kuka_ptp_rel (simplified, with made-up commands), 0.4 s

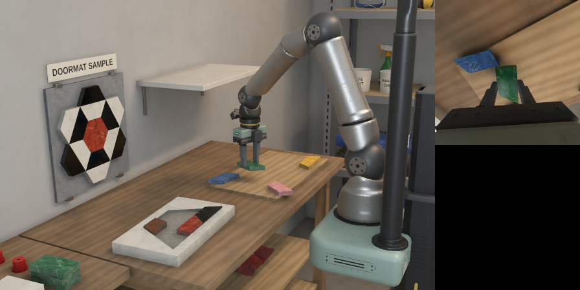R joints 10 17 -8 117 3 46 3, 456 -122 927, 0 0 -100, -38 -92 0, 44. Torso joints 470. Camera -307 1464 1490, 47 -84 -28, -88 -48 -2

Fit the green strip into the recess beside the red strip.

PTP_REL {A1 -12.47, A2 -4.61, A3 2.02, A4 3.45, A5 -1.10, A6 1.06, A7 26.41}
GRIP(33.5)
